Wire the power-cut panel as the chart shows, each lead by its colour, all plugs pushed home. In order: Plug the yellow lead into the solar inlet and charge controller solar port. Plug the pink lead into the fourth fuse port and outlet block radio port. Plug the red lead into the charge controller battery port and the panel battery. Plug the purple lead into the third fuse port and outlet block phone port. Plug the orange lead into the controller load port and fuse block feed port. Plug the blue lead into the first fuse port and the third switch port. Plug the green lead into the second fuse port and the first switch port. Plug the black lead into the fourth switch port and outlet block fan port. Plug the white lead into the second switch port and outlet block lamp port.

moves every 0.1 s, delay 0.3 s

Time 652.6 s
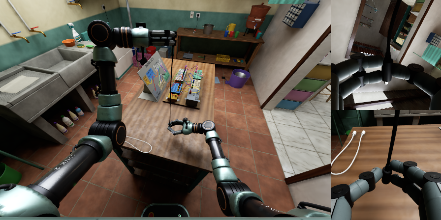C548 R507661356412537530531497595009t500487646i512513647m488513647e558627259 L508536363598508517481534592008t500514629i512489630m488489630e449592301 E500548

hold
Ri500496499
hold
Rt500507497i500495498
Rm500494498
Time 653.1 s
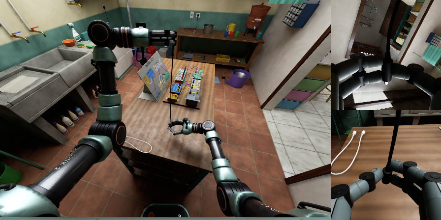C548 R507661356412537530531497595007t500488645i512513646m488513646e558628259 L508536363598508517481534592008t500514629i512489630m488489630e449592301 E500548

R500497499t500508497i500494498 L498501499499500500500
R504488502499500500500m500493498 L492512502495499500500
R509477506 L483526505491498499500
R512465510499501501500m500493497 L475540508486496497500
R513456511498501502500 L470550509481495496500
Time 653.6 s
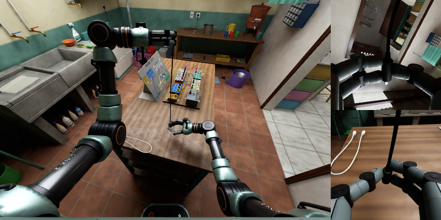C548 R507661356412537530531497595007t500488645i512512646m488513646e558628259 L508537363598508517481535592008t500514629i512489630m488489630e449592301 E500548

R511453509t500509496i500494498 L469554508478495496500
R509450508498500501500 L470556506476495496500
R505451506m500493497 L473555504475495496500
R504449505498499500500i500493497m500492497 L475558503473495495500
R501450503498499500500 L477558501472495494500
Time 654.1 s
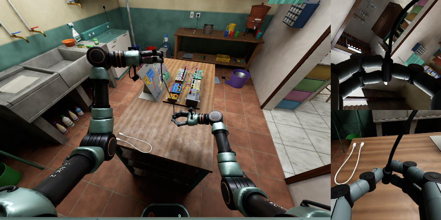C548 R514640361412536530532500595007t500489645i512512646m488512646e564625264 L493562368597509522477564574008t500514629i512489630m488489630e435606291 E500548

R499449502498500500500 L478560501470494494500
R496451501498500500500 L481559500468494494500
R494449500 L483560498466493493500
R492449499499500500500 L487560497465493492500
R491449498498500499500 L490560496465493492500
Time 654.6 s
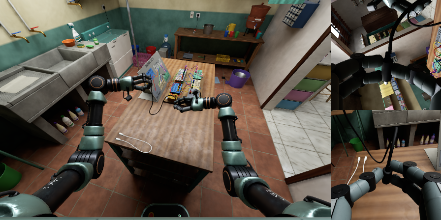C548 R515616363412537528532504595007t500489645i512512646m488512646e565621271 L482590370596512525480591535008t500514629i512489630m488489630e427614282 E500548

R489452497 L494556494466494492500
R487452497499500499500 L498554493465494491500
R486451496 L504554491464494491500
R484451494500501499500 L508553489465494491500
R483453493 L512549487466495492500
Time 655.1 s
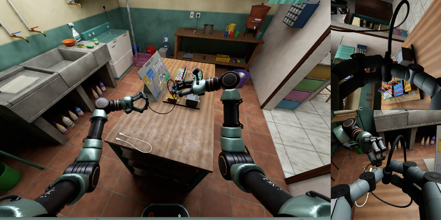C548 R510590363412539527532506595007t500489645i512512646m488512646e561614283 L475622369595515528493596471008t500514629i512489630m488489630e425619273 E500548

R483453492500501500500 L516547485465496492500
R486463493 L515536486472497493500
R490476495500501500500 L512524490481498496500
R495487496 L507512494490499498500
hold
